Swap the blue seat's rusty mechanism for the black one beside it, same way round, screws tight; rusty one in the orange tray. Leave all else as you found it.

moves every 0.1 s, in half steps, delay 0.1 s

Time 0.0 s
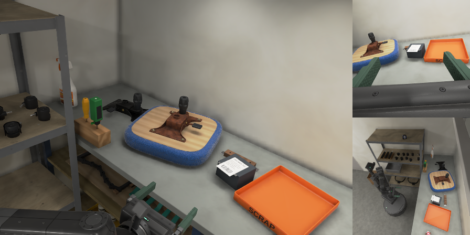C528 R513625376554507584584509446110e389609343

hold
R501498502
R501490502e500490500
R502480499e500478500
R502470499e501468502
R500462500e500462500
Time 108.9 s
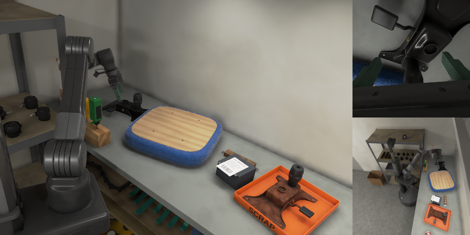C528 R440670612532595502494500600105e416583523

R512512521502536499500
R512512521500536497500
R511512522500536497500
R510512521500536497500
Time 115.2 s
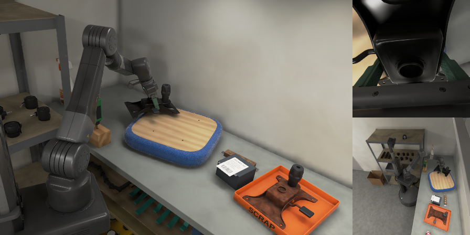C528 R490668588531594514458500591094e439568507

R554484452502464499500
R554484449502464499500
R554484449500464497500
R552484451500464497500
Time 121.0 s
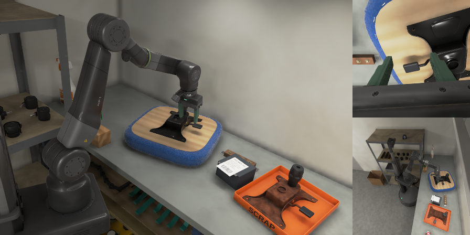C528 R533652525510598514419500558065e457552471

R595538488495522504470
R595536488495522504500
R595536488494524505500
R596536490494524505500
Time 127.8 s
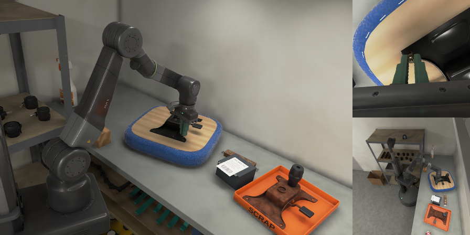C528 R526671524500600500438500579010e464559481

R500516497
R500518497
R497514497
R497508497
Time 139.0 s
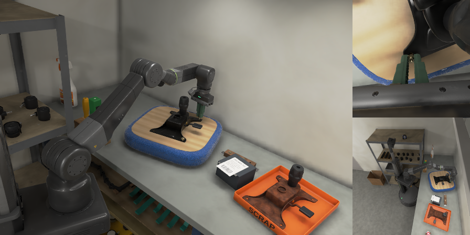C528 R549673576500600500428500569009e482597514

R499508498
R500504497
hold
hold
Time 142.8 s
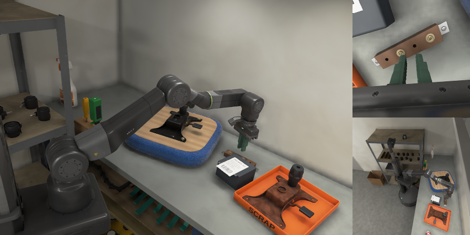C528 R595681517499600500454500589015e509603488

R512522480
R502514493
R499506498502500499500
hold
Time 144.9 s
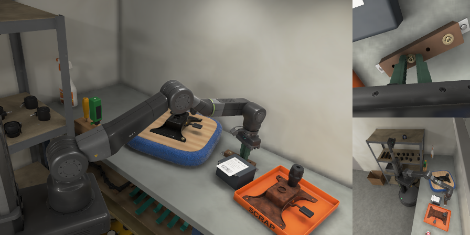C528 R598690514500600500456500590015e512607486

hold
R497500500500500500492
hold
hold
hold
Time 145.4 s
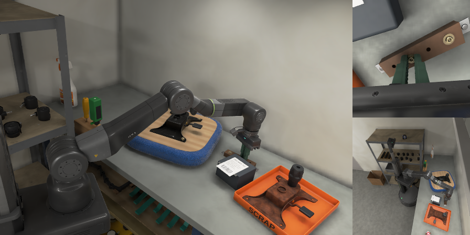C528 R598690514500600500456500590010e512607486

hold
R497502500500500500497
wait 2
R497498500
R497492500
R497482500
R496472498
R493464504500498500500
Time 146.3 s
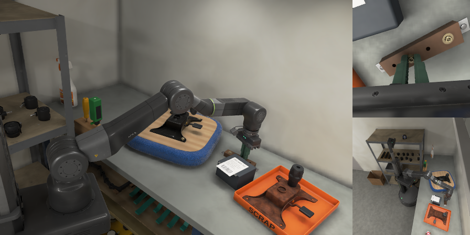C528 R598689514500600500456500590010e512607486

R485456513500494500500
R469448526500488500500
R454446539500484500500
R440446553500478500500
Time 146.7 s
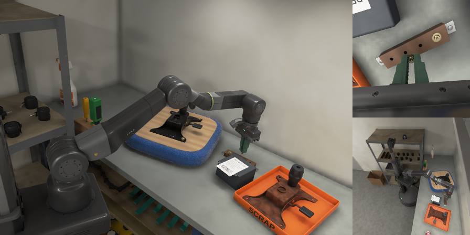C528 R595680517500600500452500587010e508601487

R431450561500472500500
R426452565500470500500
R426452565500472500500
R426452565500472500500
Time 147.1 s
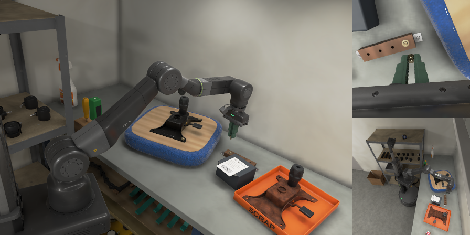C528 R581669530500600500436500577010e498590491

R426452565501470502500
R426452565501470502500
R428452563498472501500
R426452565498472501500
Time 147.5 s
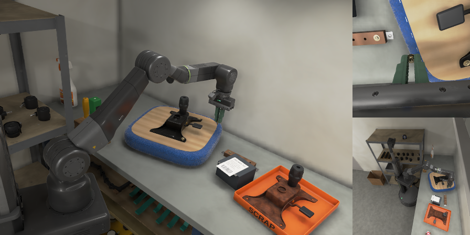C528 R565659544500600500420500561010e487583496

R426452565500470500500
R428452563500470500500
R428452563501472502500
R428454563501472502500
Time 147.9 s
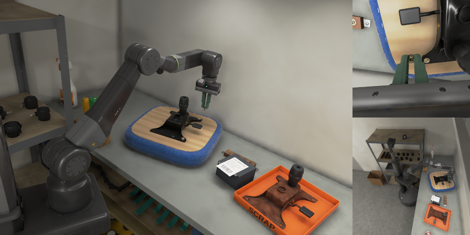C528 R549649559500600499409501541010e478579501

R426458565500470500500
R425466566500470500500
R425480566500470500500
R429502562501472502500
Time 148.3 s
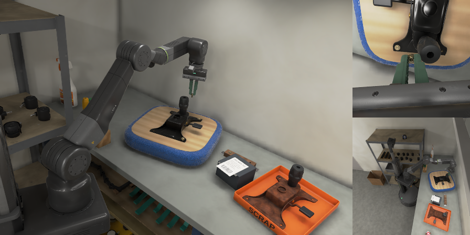C528 R533640574500600499402500520010e469579507

R436524554501474502500
R448552544500478500500
R459574535500484500500
R469588526503488500500
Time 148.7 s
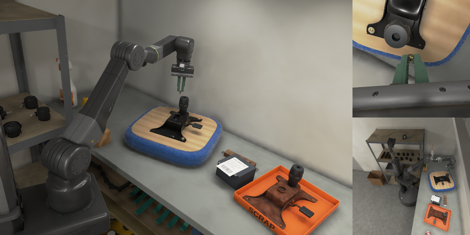C528 R520645586500600499400500501010e463581513

R477588517503492500500
R482578510500494500500
R490564506500496500500
R496542501
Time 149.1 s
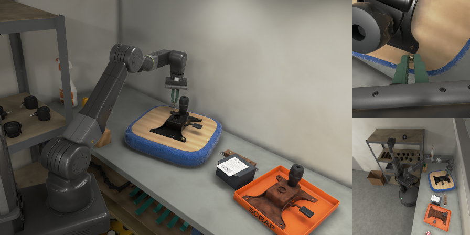C528 R514664591500600499400500494010e462586518

R497522497
hold
hold
R500498497
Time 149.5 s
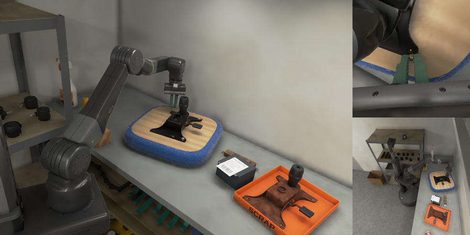C528 R514671592500600500400500493010e462587519

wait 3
R499496496
R500496494
hold
hold
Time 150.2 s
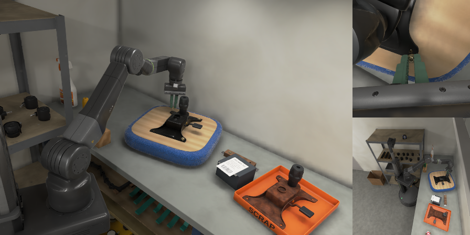C528 R514671591500600500400500493010e462587519

hold
R497504497
R497510497
R499516498
R500518497
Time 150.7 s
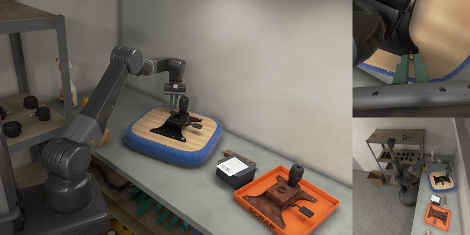C528 R514672591500600500400500493010e462587519

R500514497
R499508496
hold
hold
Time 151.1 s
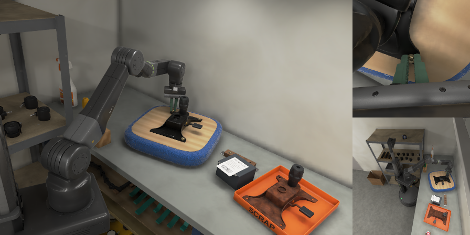C528 R514675591500600500400500493010e462588520

hold
R499500498
R499502498500500500505
hold
hold
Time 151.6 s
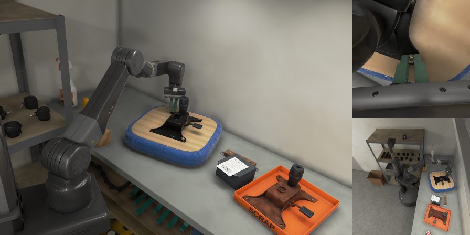C528 R514676591500600500400500493010e462589520

hold
hold
hold
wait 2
R500492497
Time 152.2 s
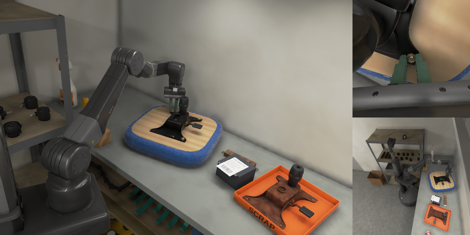C528 R514676591500600500400500493015e462589520

R500480497
R500458494
R502436493
R508414488502504499500
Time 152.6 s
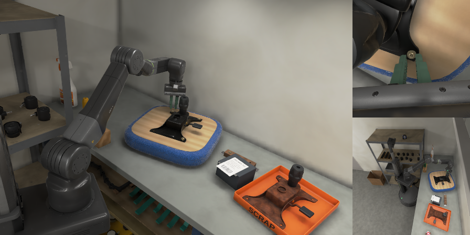C528 R514670591500600500400500493015e462587519

R516402481500508500500
R526402472500512500500
R536414462500516500500
R550436450500524500500
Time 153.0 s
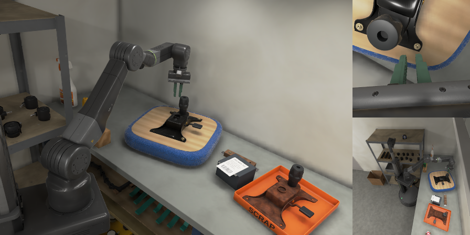C528 R519650587500600500400500500015e462582514

R562460437500530500500
R571484429500532500500
R576502426500534500500
R574522427500534500500
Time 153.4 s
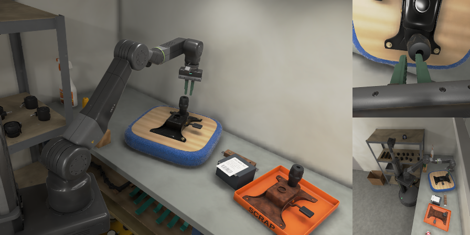C528 R533643574500600500403500522015e468578507

R571536429500534500500
R568546429500532500500
R568552432500532500500
R568554432499532498500
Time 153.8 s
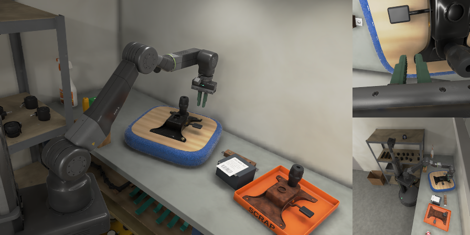C528 R549652559500600500411500546015e476578501

R568556432499530498500
R568554432500530500500
R568554432500532500500
R567554433502532499500
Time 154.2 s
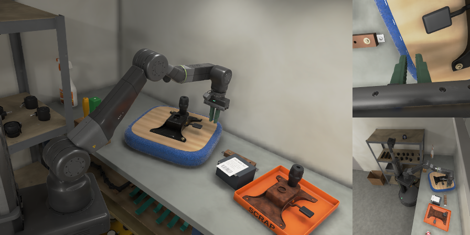C528 R564664544499600500425500566015e486583497

R565556435502530499500
R565554437499530498500
R560554441499528498500
R545550454500522500500
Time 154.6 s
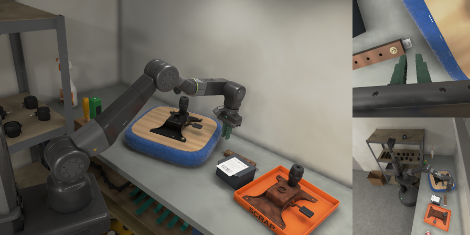C528 R578677530500600500442500581015e497590493

R530544467500514500500
R514532483
R505518493502502499500
R499506498
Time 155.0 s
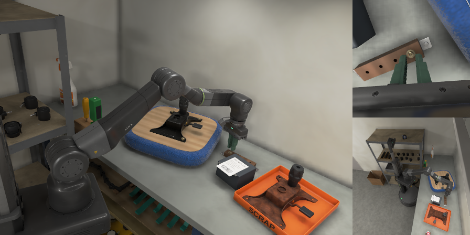C528 R585686525500600500449500586015e503597491

hold
hold
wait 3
R497498503
hold
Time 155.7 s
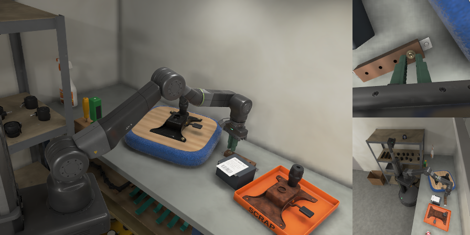C528 R584686525500600500449500586015e503597491

hold
hold
R499504496
R498508494
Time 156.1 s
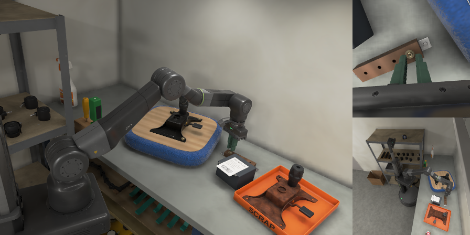C528 R584686525500600500449500586015e503597491

R498514494
R499516496
R497514497
R499508498
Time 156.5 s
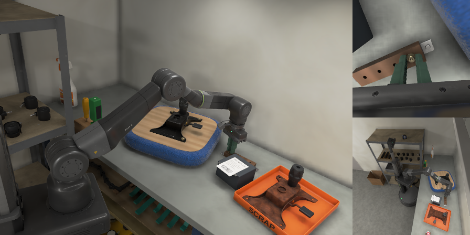C528 R584690524500600500449500586015e504598491

hold
R499502498
R497502500500500500493
hold
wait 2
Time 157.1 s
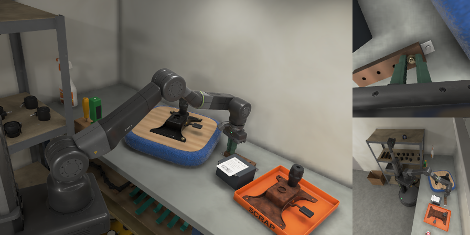C528 R584690524500600500449500586015e504598491

R499502498
hold
R499502498500500500497
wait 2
R499496498
R499492498
R499482498
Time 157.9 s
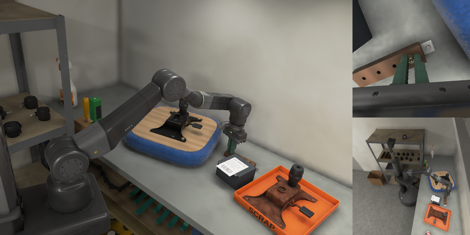C528 R584690524500600500449500586010e504598491

R496472498
R490462498500500497500
R480454498503498495500
R461444497507496489500
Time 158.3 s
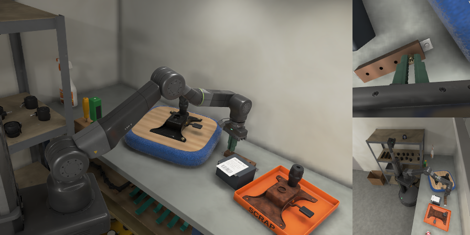C528 R584685524501600500449500586010e502595490

R441442495510492484500
R421444496512490480500
R409454498513488478500
R402464502514486480500
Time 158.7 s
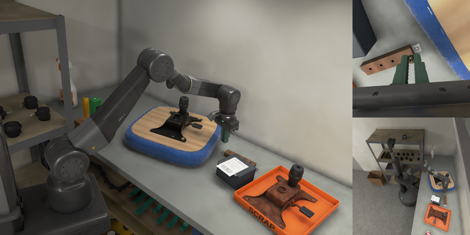C528 R572673524512599507445500584010e488576485

R398474503514486483500
R394480508511488488500
R393486512506486492500
R391490516503486497500
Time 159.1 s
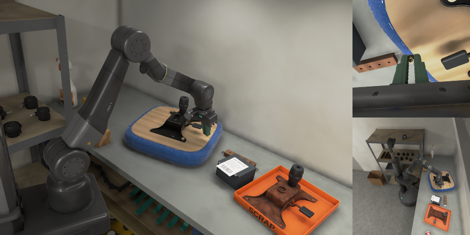C528 R550667525523595519437500578010e469559477

R389490518500486500500
R389494520495486507500
R389496523491486511500
R390498528484486516500
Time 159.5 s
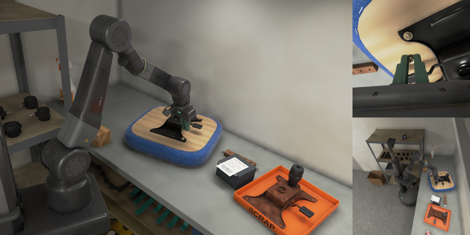C528 R523665530520596521428500569010e452552474

R391500529481486518500
R398504531479488518500
R405506530479488518500
R427514525482490515500
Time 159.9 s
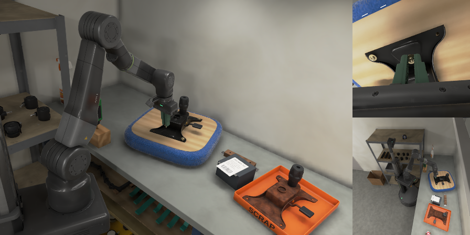C528 R503666536509599510422501563010e447551477

R452518517486494512500
R475520508
R491516502498498504500
R497508497
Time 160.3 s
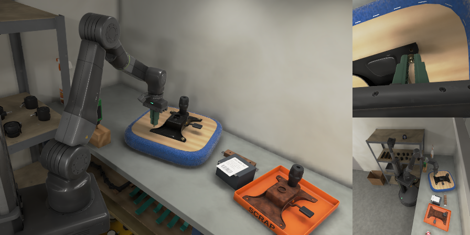C528 R491669540501600500419501559010e445554483

hold
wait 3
R500498497
R502498496
hold
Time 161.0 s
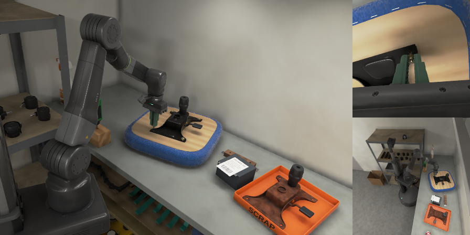C528 R491671540500600500419500558010e446554484

hold
hold
R499504498
R499512496
R499516496
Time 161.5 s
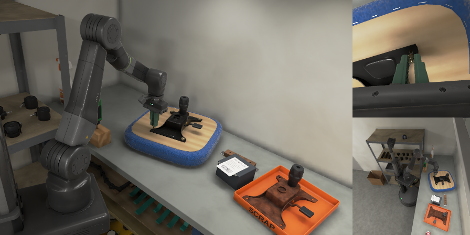C528 R492671540500600500419500558010e446554484

R500518497
R499514498
R499510498
hold
